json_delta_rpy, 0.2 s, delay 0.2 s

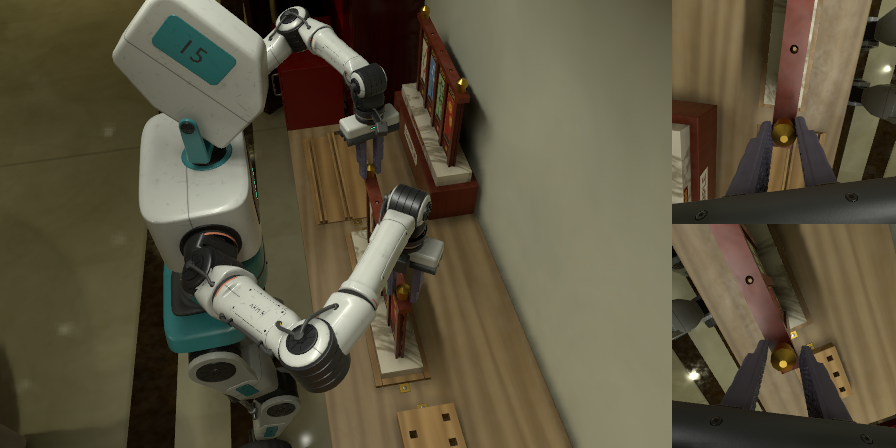R 406 -272 1070, 0 0 -100, 81 -58 0, 38. L 425 87 1071, 0 0 -100, -98 -22 0, 27. Base. Camera 197 -879 2029, 9 65 -76, 98 -20 -6

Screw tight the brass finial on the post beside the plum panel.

{"right": {"rotation": {"roll": 0.0, "pitch": 0.0, "yaw": 23.3}}, "left": {"rotation": {"roll": 0.0, "pitch": -0.2, "yaw": -23.0}, "grip": 0.00}}
